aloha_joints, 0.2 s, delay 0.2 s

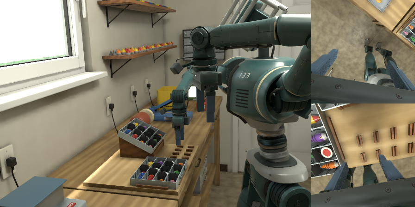R joints 96 70 -114 135 -102 75 -94, 309 -258 109, 0 1 -100, -36 -93 -1, 68. L joints -6 127 30 123 -47 87 -136, 314 274 375, 0 0 -100, 0 -100 0, 110. Torso joints 500. Base. Camera 517 1134 603, -7 -97 -22, -100 8 -5
[-0.098, 2.216, 0.531, 2.142, -0.827, 1.514, -2.381, 1.00, 1.669, 1.228, -1.997, 2.352, -1.784, 1.304, -1.634, 0.62, 0.500, 0.000, 0.000, 0.000]

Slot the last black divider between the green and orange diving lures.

[-0.098, 2.217, 0.531, 2.142, -0.827, 1.514, -2.380, 1.00, 1.674, 1.427, -2.001, 2.355, -1.789, 1.329, -1.827, 1.00, 0.500, 0.000, 0.000, 0.000]
